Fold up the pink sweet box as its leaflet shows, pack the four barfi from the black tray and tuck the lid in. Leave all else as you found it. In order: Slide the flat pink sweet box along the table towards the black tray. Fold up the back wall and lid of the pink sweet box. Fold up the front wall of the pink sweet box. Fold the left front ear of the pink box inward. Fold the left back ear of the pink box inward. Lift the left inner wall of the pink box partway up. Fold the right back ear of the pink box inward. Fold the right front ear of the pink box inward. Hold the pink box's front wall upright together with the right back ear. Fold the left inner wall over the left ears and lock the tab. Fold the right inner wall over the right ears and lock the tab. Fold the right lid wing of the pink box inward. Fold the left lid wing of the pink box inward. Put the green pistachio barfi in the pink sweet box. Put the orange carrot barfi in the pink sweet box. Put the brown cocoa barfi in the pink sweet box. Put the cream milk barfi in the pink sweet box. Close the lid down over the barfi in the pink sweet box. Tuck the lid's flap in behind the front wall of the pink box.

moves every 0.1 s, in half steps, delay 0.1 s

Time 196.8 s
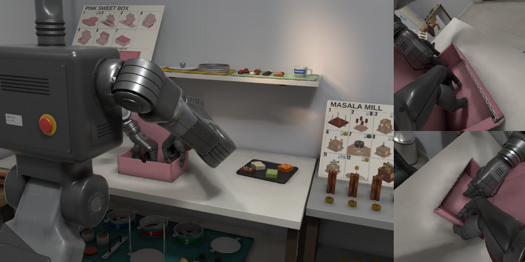C515 R483621589527596489411529535008t515532623i515566625m507544568r490541561l479540555e511579516 L453628598502600504408500538019t515478624i516433625m506456573r490460565l479460558e358565588

Rt502518494i503478493m500500499r499501499
Rt502519493i504478492m500501499r500500499l500500499
Rt502521492i504477491r500500499
Ri504476491m500500499r500500499
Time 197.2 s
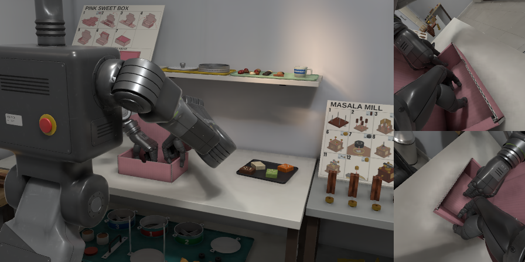C515 R483621589527596490411529535007t515533623i515565625m507544567r490542560l478541554e512579516 L453628598502600504408500538019t515478624i516433625m506456573r490460565l479460558e358565588

Rt502522492i504475491r500501499
Rt503523491i505475490m500500499
Rt503524490i505475490r500501499l500500499
Rt503525489i503476489m499501499r500500499
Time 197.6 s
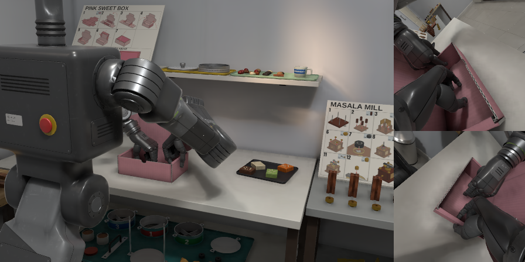C515 R483621589527596489411529536003t516535623i517561624m507544566r490542558l478541553e512579516 L453628598501600504408500538019t515479624i516433624m506456573r490460565l479460558e358565588

Rt502526488i496478489
Rt503527488m500500499r500500499l501501499
Rt506528487i500479490m500500499
Rt508529486i502478489r500501499
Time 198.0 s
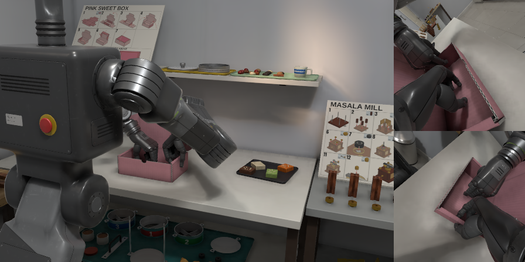C515 R483621589527596489411529536000t514537622i519556623m506545565r490542557l478541552e512580516 L453628598501600504408500538019t515479624i516433624m506456573r490460565l479460558e358565588

Rt508530485i502477489m500500499
hold
hold
hold
R502498502507500514500t509526488i503481491m500500499r500500499l500500499
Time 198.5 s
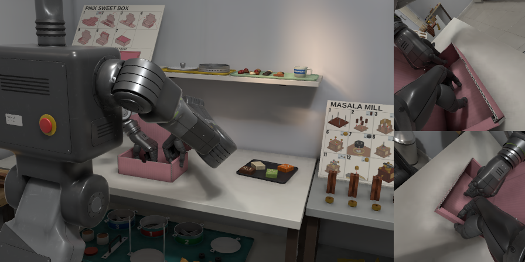C515 R483621588527596489411529535000t514537623i517556623m506545563r490543557l479542552e512579516 L453628598501600504408500538019t515479624i516433624m506456573r490460565l479460558e358565588

R504496502512500529500t509522491i502485494
R504496500514500533500t508519493i501489496
R504498500512500531500t507516494i500491497
R502502500509500523500t507514495i501493497
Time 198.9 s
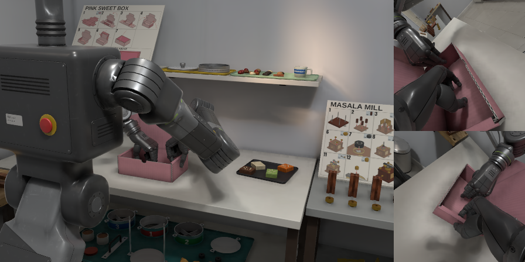C515 R483620589510599496408511537000t516537623i516556624m506545563r490543556l478542551e513582511 L453628598501600504408500538019t515479624i516433624m506456573r490460565l479460558e358565588

R500506500505500516500t506512496i501494498
R498512500503500510500t505511496i500495498
R496520498504500508500t504510497
R498526498502500506500t504510497i500496499
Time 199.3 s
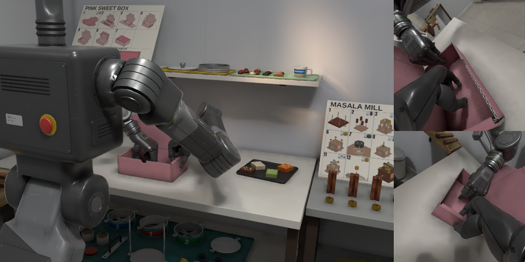C515 R484621589499600501407499537000t517537623i516557624m506545562r490543556l478542551e514584508 L453628598501600504408500538019t515479624i516433624m506456573r490460565l479460558e358565588

R498528498500500504500t503510497i500497499m500500501
Rt498510497i501494498
R498526498t498510497
Ri501495498
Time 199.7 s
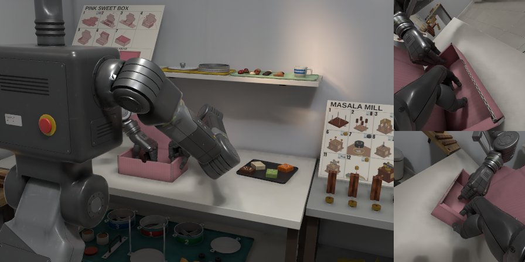C515 R483621589497600503407496537000t518535624i516555623m506546560r490543556l478542551e514585507 L453628598502600504408500538019t514478624i515433624m506456573r490460565l479460558e358565588

hold
hold
hold
hold
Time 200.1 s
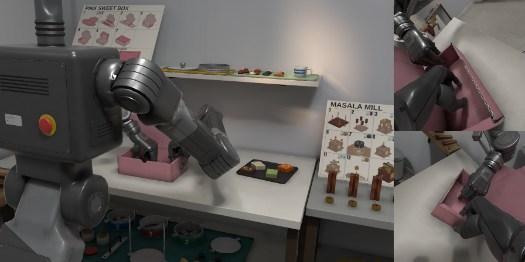C515 R483621589497600503407496537001t518535624i517555623m507546560r490543556l478542551e514585508 L453628598502600504408500538019t514478624i515433624m506456573r490460565l479460558e358565588

R498522498494500496500t499505498i500498499m500500502 L500496496t500503501i499492501m500500501r500500501
R498520498493500490500t500501500i500500501m500500501 L504480496498500502500t500515502i499480502l500501501
R498516498493500490500t500499500i500501500m500500501 L506474498498494500500t501525501i500470501m500500501r500500501
R500510498494500492500t500499500i500502500 L504480500498488500500t501526499i501472498m500500501
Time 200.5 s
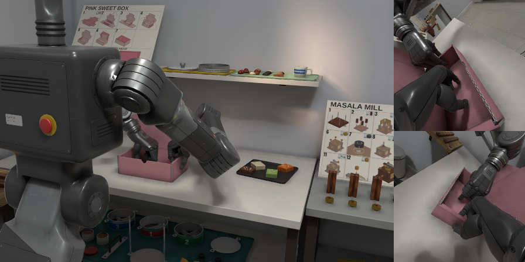C515 R483622589502600500407501537002t517533624i517555624m507546559r490543556l478542551e513584508 L453625598501600503407499538035t514488626i514418627m506456573r490460565l478461559e358564588

R500502498t500498500i500503500 L500490500500480500500t501520497i501482497
R500494498t500497500i500504500m500500502 L500492500500474500500
R500484498t499490500i499511501m500498507r500498504l500499504 L500492498498468500500
R500470496500498502500i499512502m500498511r500499503l500499503 L500494498498464500500
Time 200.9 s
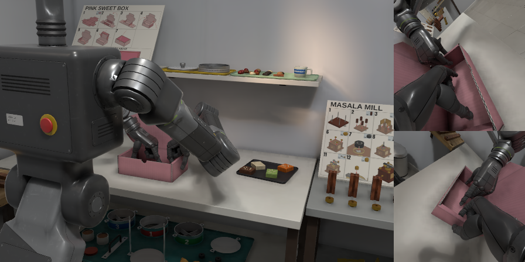C515 R483621590504600498407504537007t517530624i517559623m507546561r490543556l478542551e513584509 L453624598500600503403500523071t515511623i515395624m506456574r490460566l478461559e356563589

R500444496504498508500t499493500i499510502m500499510r500498507l500498505 L500496500498462500500
R502426496507500516500t498497500i499505501m500500506r500500504l500500503 L498496500498464500500
R512434493509502523500i500503500m500500504r500500504l500500503 L498496500498466500500
R531456488509504527500t499499500i500502500r500500502 L500496500498472500500e496498500
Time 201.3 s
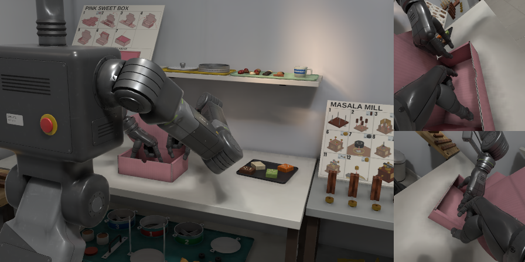C515 R483610589497600502407496536021t515522624i515571625m507544572r490541563l478540556e515582509 L453623598500600501400500498072t515512623i515394624m506456574r490460566l478461559e353563588

R561476477508508529500r500500502l500500502 L500498500498480500500
R590482469508512531500 L500498500500488500500
R600488468506516532500r500499501 L500500498500494502500
R589492477504518530500r500499501l501499502
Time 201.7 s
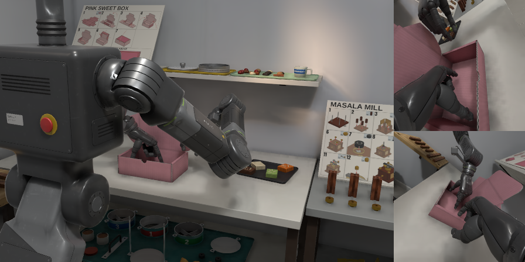C515 R497605585477597509412475541022t515521624i515573625m507544574r490541565l478540558e520582502 L453623599499600500401499485072t515512623i515394624m506456574r490460566l478461559e353563588

R564500502502520528500 L500498498500500500500
R542502530503522526500l501499501
R532506564501522522500
R532506578499520518500
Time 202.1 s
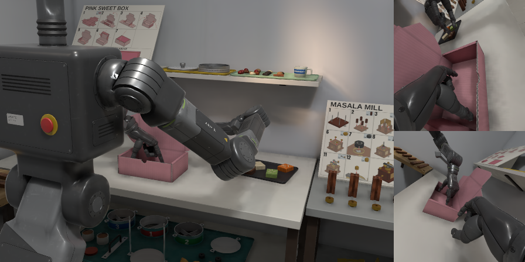C515 R509605587459590516426457552022t515521624i515573625m507544574r490540566l479539560e522582499 L454623598499600500401499485072t515512623i515394624m506456574r490460566l478461559e353563588

R521504557499514510500
hold
hold
hold
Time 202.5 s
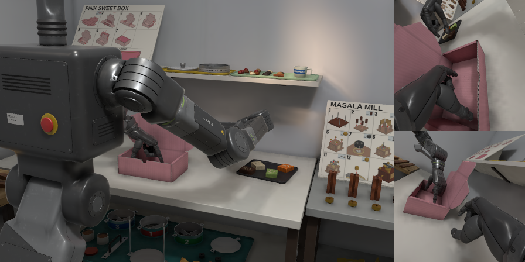C515 R513606597454587519434453558022t515521624i515573625m507544574r490540566l479539560e519578508 L453623599499600500401499485072t515512623i515394624m506456574r490460566l478461559e353563588

R498498498500500500500 L498502496
L498508498
R498498500 L498518500
L498524500
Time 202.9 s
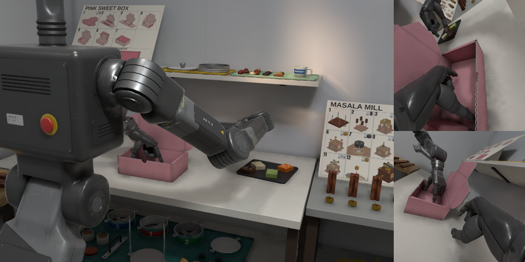C515 R513606597454587519434453558022t515521624i515573625m507544574r490540566l479539560e519578508 L453624598499600500401499485072t515512623i515394624m506456574r490460566l478461559e353563588

L498532498
L498532498
L498520498
L496516498
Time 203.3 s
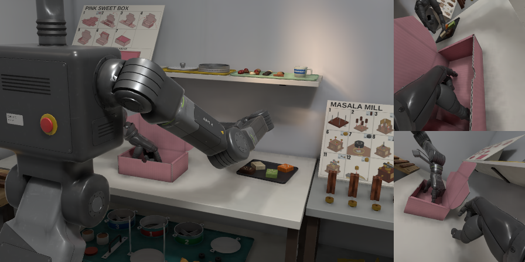C515 R512605597455587519434453558022t515521624i515573625m507544574r490540566l479539560e519578508 L454629598500600500401500485073t515514622i515395624m506456574r490460566l478461559e353566587

Lt500498501
hold
Lt500497501
R491498512500502502500
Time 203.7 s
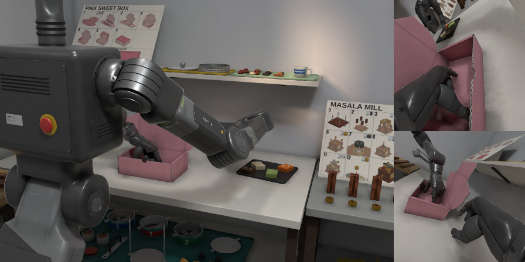C515 R512605597455587519434453558022t515521624i515573625m507544574r490540566l479539560e519578508 L454629598500600500401500485073t515514622i515395624m506456574r490460566l478461559e354566587

R480500533502504506500
R464500540504506506500 Lt500496501i501499499
R450500531 Li501498499
R452500501502506500500
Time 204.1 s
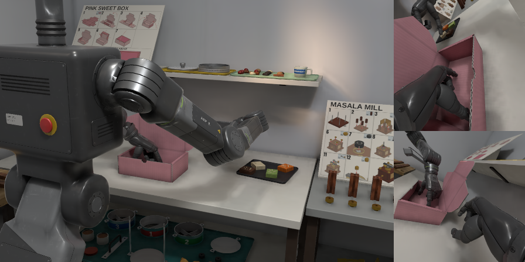C515 R507606603452585521437450559022t515521624i515573625m507544574r490540566l479539560e517578512 L454629598500600500401500485073t515514622i515395623m506456574r490460566l478461559e354566587

R466498468502516498500e506552428 Lt499495502
R475498448502526496500
R473496450504532496500
R468494464506534496500i499500500 Lt499495502i501500500
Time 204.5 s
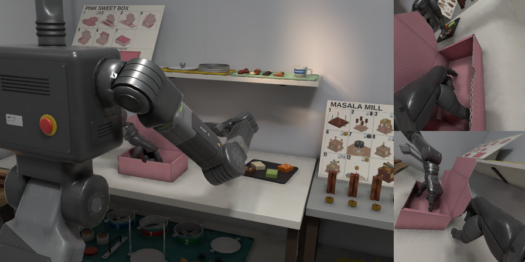C515 R501606597457586528444451567022t515521624i515573625m507544574r490540566l479539560e517587500 L454629598500600500401500485073t515514623i515394623m506456574r490460566l478461559e354566587

R463494476504534494500 Li500502501
R459492482500534494500 Lt500494502i500503501
R457490486498534494500i501500500 Li500504501
R454488491496534494500 Li500505501
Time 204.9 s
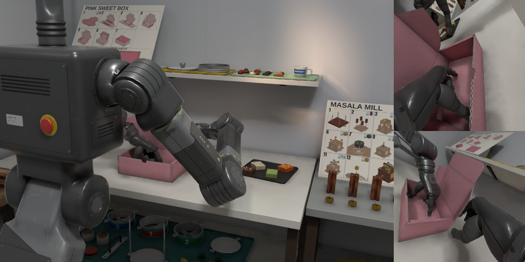C515 R495605593470587538460452578022t515521624i514572625m507544574r490540566l479539560e515595484 L454629598501600500401501485073t515514622i516395624m506456574r490460566l478461559e353566587

R454488497494534492500 Lt500493502i500506502
R458488504492534494500i501502500 Li500508502
R461490510492534494500i501502501 Li500509503
R463492514490536493500i501502501 Lt500492503i500511503
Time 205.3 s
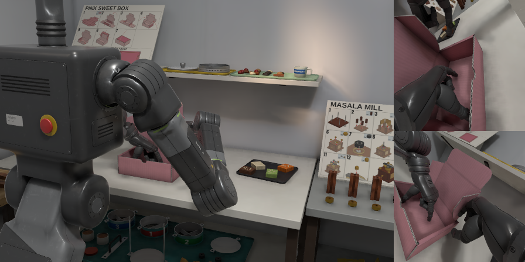C515 R487603592483590540479457588021t515521624i515571625m507544574r490540566l479539560e510599481 L454629598501600500401501485073t515514622i515396624m506456574r490460566l478461559e353566587

R463494514490536493500i501502501 Li500512503
R465494518488534493500 Li501512503
R469492522486534491500i501502500e441508555 Lt501491503i501512503
R472492532486534493500e458496564
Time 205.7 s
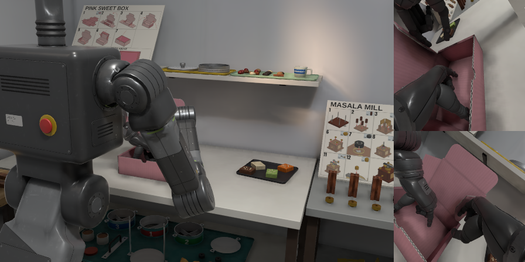C515 R481602594496593536500464593022t515521624i515572626m507544574r490540566l479539560e497604487 L454629598501600500401501485072t515514622i515397624m506456574r490460566l478461559e354566587

R476494541486536495500e472484571
R482496539488530497500i500502500e484480563 Lt501491503
R488496531492520500500e493482548
R497498518496510500500e501488526 Lt500490503
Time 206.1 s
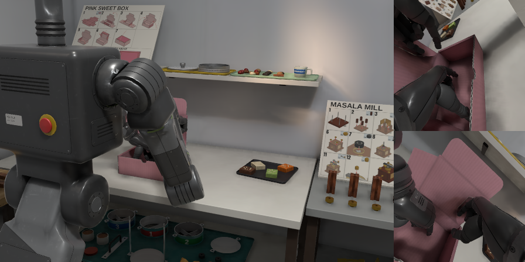C515 R477601601506596528520471594022t515521624i516572626m507544574r490540566l479539560e491602499 L454629598501600500401501485072t515513623i516397624m506456574r490460566l478461559e354566587

R500500508 Lt500490503
R502500498498498500500i499502500
R503500490498496500500e520496495
R511498475496490502500i499502500e537494484 Lt500490503
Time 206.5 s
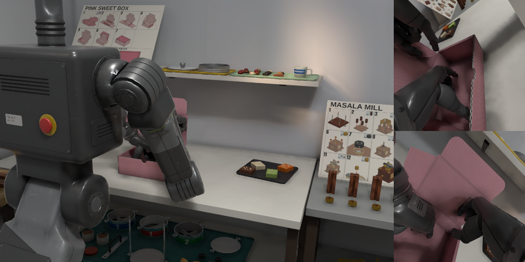C515 R477601602506596527522473594022t515521624i515573625m507544574r490540566l479539560e491601502 L454629598501600500401501485071t515513623i515397624m506456574r490460566l478461559e354566587

R524498457492482502500
R533498448490474501500
R533498450490468497500
R519500449488466493500 L494512500
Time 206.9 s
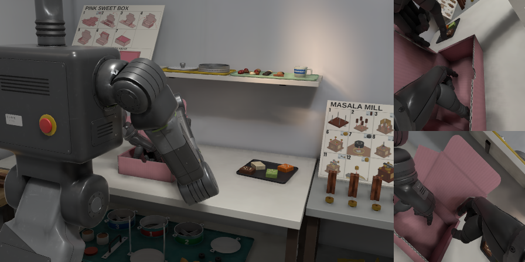C515 R481601593502597523509477597023t515521624i515574625m507544574r490540566l479539560e500600497 L454629598501600500401501485071t515513623i516397624m506456574r490460566l478461559e354566587

R497504446489466489500 L494504500t500489503
R481506447487466489500i500499500 L494494500
R475504454486466493500 L494482500t500492502i500510502
R482500471488474497500 L496480498t500497501
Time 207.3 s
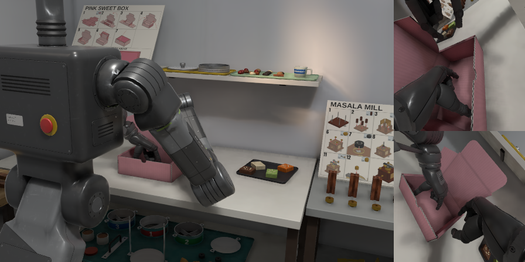C515 R481602582504599515484486598023t515521624i515574625m507544574r490540566l479539560e509597490 L453628598500600500401500485059t515504625i516405626m506456574r490460566l478461559e353566587

R491500485i500499500 L500484498t500505498i500496499
R496500496498496500500 Lt500508498i500488498
Lt500508498i500488497
Li500492498
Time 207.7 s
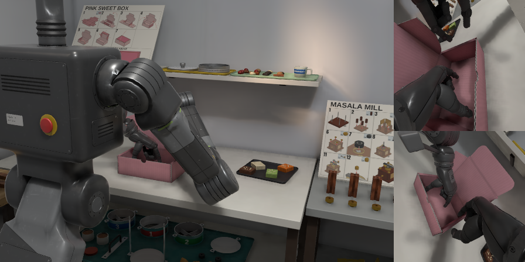C515 R479602580504599512475490596022t515521624i515573625m507544574r490540566l479539560e511596490 L453625598499600500401499485066t515509624i516400625m506456574r490460566l478461559e353565588

hold
hold
R500498496 L498498498
hold
hold
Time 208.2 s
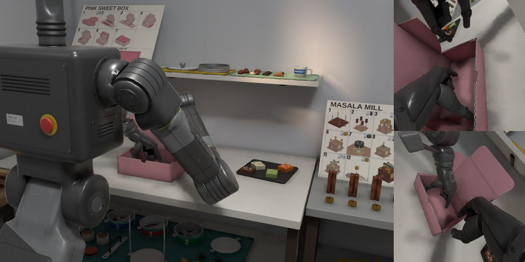C515 R479602579504599512475489596022t515521624i515573625m507544574r490540566l479539560e511596490 L453625598499600500401499485071t515512623i516394624m506456574r490460566l478461559e353565588

L498498498
R498498498
hold
Rt500497500i500503500 L498494498t500493501i500502501
Rt500491500i500508500 L494466494t500488501i500508501
Rt500486500i500513500 L492434492t500485501i500511502
Rt500483500i500516500 L491422489t500488500i500512500
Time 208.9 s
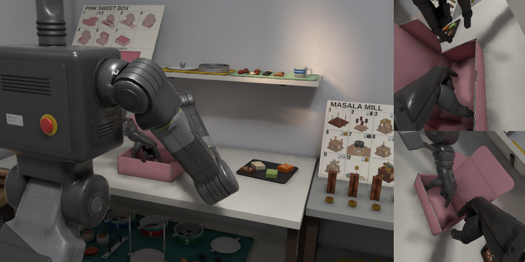C515 R479602579504599512475490596027t515518624i515576626m507544574r490540566l479539560e511596489 L453623598499600500401499485063t515505624i516398625m506456574r490460566l478461559e352564588

Rt500482500i500517500 L486430491t500488500i500513500e485462511
Rt500483500i500514500 L482446497t500487500i500511500
Rt500486499i500513498 L480458505500504498500t500486500i500512500
R496500500500498500500i501508498 L463470512500510492500i500512500
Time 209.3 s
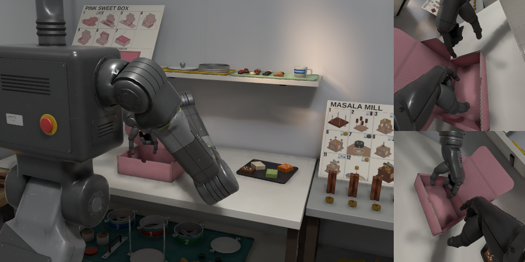C515 R479602579504599512475489596060t515495624i515598626m507544574r490540566l479539560e511596489 L450609597499600500401499485038t515489624i516415625m506456574r490460566l478461559e349557590

R492500502498494500500 L445476519501518486500t500498500i500506500
R484498507496490500500 L426482528501524480500t500499500i500505500
R475498513496484500500 L418486533499528476500i500503500
R467500518494478500500 L412492539499528474500t501487497i501514497m500500498r500499499l501499499
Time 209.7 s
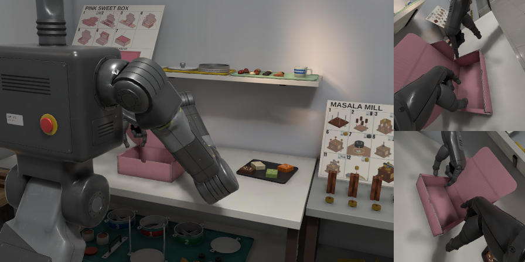C515 R477602580503599510471491595071t515488623i516604624m507544574r490540566l479539560e511595491 L441604601508600500400508496025t515481625i516425625m506456574r490460566l478461559e336554587

R463504520492476500500 L411496543497526476500t500498500i500502500m500501500r500500501l501500500
R461504522492474502500 L409500551491524477500t501488498i501512498m500500498r500500499l500500499
R463504524492472502500 L408502561487522477500t499505501i499494501m500500501r500500501l500500501
R465506524492474502500 L432502562487516475500
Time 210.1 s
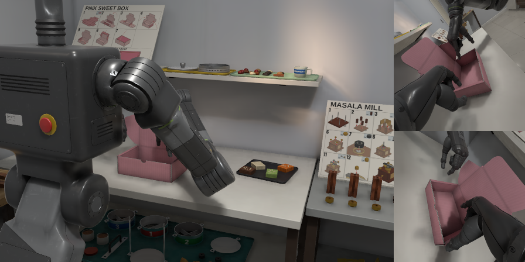C515 R470603584502600506456496590071t515488623i516604624m507544574r490540566l479539560e509593499 L423604610524597495404525513014t516474624i516433625m506457573r490460566l479461559e322555579

R469506522492476500500 L466502562487508477500
R475508519494480502500 L504506572485494479500
R481510517496486502500 L525508584483482483500e567524528
R491518512498492502500 L526506566489480489500
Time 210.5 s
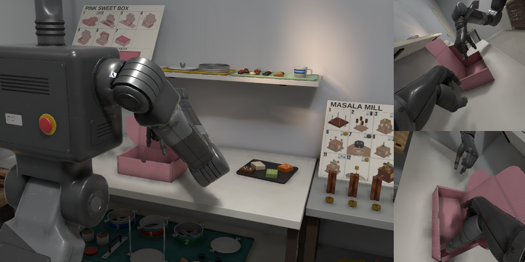C515 R463605589501600500441500581071t515488623i516604624m507544574r490540566l479539560e507590507 L414604624540590484410542514021t515478624i515428625m506457574r490460566l479461560e326561579

R499526510500496500500 L516500537494488496500
R504544508 L505498510498494500500
R505562510
R507574510
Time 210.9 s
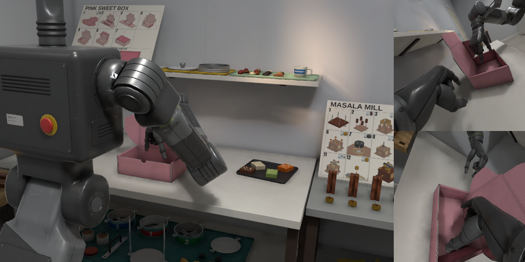C515 R462611592500600499438501578071t515488623i516604624m507544574r490540566l479539560e505591508 L418605633546587482412547503021t515479624i515428625m506457574r490460566l479461560e334563583

R506574508
R504560504
R502544500
R502530498
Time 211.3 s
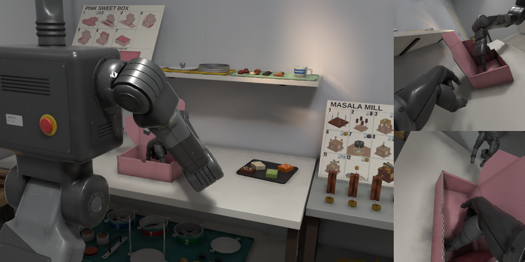C515 R463625594500600499438501578071t515488623i516604624m507544574r490540566l479539560e503594506 L418606633546587482412547502021t515479624i515428625m506457574r490460566l479461560e334563582

R500522498
R502518496
Rt501501500i500502499
Ri500503499
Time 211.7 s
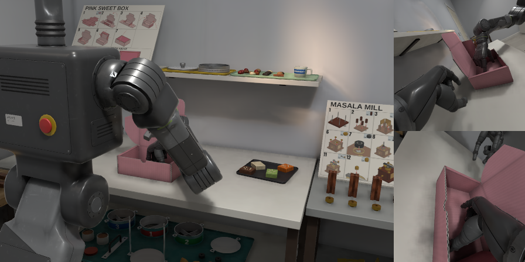C515 R462629595500600501438499578072t514487623i515604624m507544574r490540566l479539560e502595505 L418605633546587483412547503021t515479624i515428625m506457574r490460566l479461560e334563582

hold
Rt501502501
Ri500503499
Rt501503501i500503499 L502498500
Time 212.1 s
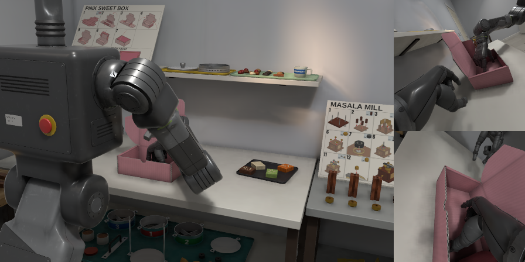C515 R463629595500600501438500578073t515487622i515605624m507544574r490540566l479539560e502595505 L418605633546587483412547503021t515479624i515428625m506457574r490460566l479461560e334563583

L504498502
Ri500503499
Rt502503501i500503499
Ri500503499 L502500500
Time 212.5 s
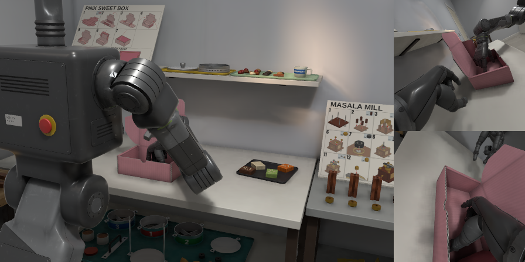C515 R463629595500600500438500578072t515487623i515605624m507544574r490540566l479539560e502595505 L418605633546587483412547503021t515479624i515428625m506457574r490460566l479461560e334563583

hold
Ri500503499
hold
L502498500e506518492
Rt502504501 Le511530489
Rt502505501i500503499 Le515536487
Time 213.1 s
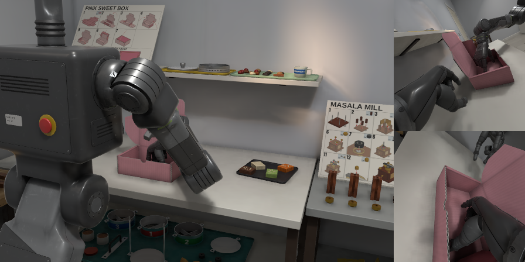C515 R463629595500600500438500578072t515487623i515605624m507544574r490540566l479539560e502595505 L418605633546587483412547503021t515479624i515428625m506457574r490460566l479461560e335564582

Le515534487
Ri500503499 Le517532487
Le519532487
L504500500e523530489
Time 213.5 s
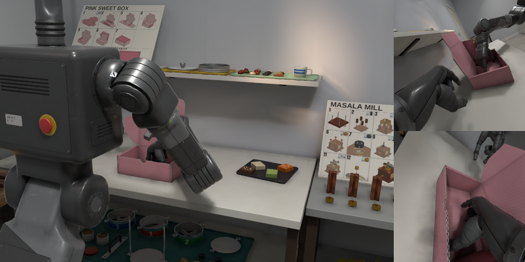C515 R463629594501600500438500578072t515488623i515606623m507544574r490540566l479539560e502594505 L418605633546587483412547503021t515479624i515428625m506457574r490460566l479461560e338571580

L522500507500498496500e532524496
L543502514498496494500
L558500505496496494500
L557500487
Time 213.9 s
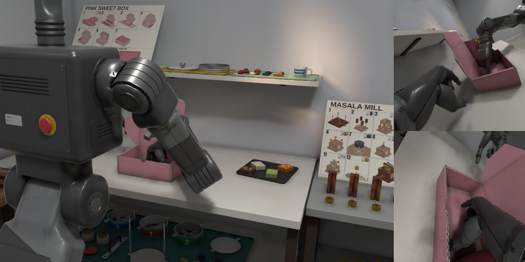C515 R463629594501600500438501578072t515488623i515606623m507544574r490540566l479539560e502594505 L424606635549586483413550501021t515479624i515428625m506457574r490460566l479461560e344576579

Ri499502499 L530500464502492500500
L497500450504482500500
Ri499501499 L481498447506472500500
L489496451506468500500
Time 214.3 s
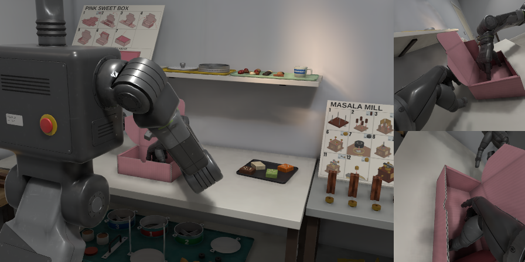C515 R463629594500600500438501578072t516488623i515607623m507544574r490540566l479539560e502594505 L428606628550586488413550494021t515479624i515427625m506457574r490460566l479461560e341580575

L502496456506466500500
L512494461506464502500
L518494461504464506500e451482481
Ri500499500 L522492461502464508500
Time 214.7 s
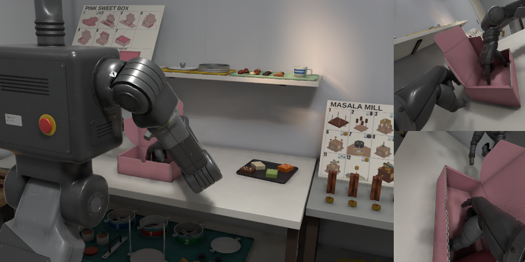C515 R463629594501600500438500578072t515488623i515607623m507544574r490540566l479539560e502594505 L428605620549587504417549474021t515479624i515428625m506457574r490460566l479461560e327582565

L528490466502466508500i500499501
Ri500498501 L534490470499466510500
Ri500496502 L535490478499466510500
Ri500494502 L535492484499464510500
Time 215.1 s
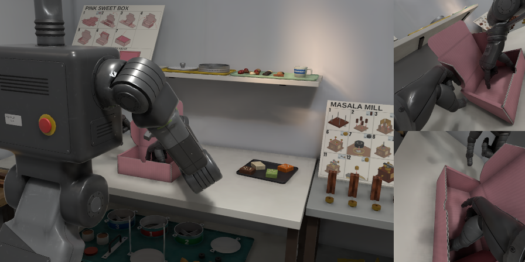C515 R463629595501600500438500578072t515488623i515607623m507544574r490540566l479539560e502594505 L433604614541590516422544455021t515479624i515428626m506457574r490460566l479461560e324583562

Ri500492502 L535492486497462512500i500498500
Ri500491502 L535494488495462512500
Ri500490503 L537494492495464514500
Rt502504500i501488503 L538494498495464516500
